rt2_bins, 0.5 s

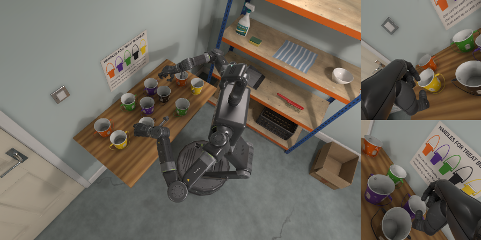R 470 -228 1031, 25 5 -97, 95 16 26, 13, tips 17 27 106, 17 67 108, 7 44 74, -10 40 66, -21 39 59. L 474 222 1031, 26 -5 -96, -95 17 -26, 13, tips 17 -27 107, 17 -67 108, 6 -44 74, -10 -40 66, -21 -39 59. Base. Camera 156 732 2143, 9 -51 -85, -96 -27 7

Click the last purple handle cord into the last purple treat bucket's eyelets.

0 127 127 129 128 128 128 220 128 128 128 128 128 128 128 128 128 128 128 128 128 128 128 127 130 128 128 128 128 220 128 128 128 128 128 128 128 128 128 128 128 128 128 128 128 128 128 128
